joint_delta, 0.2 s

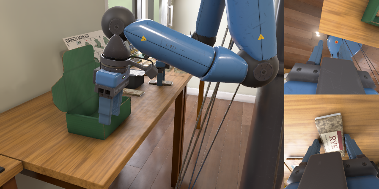R joints 44 5 82 0 -87 132, 357 -486 14, 0 0 -100, -7 100 0, 70. L joints 17 -22 135 2 -105 -16, 309 275 167, 15 0 -99, 0 -100 0, 45. Torso joints 783. Base. Camera 60 785 439, 28 -89 -36, -95 -30 0

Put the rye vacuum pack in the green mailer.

R500500500500500500474 B500500500
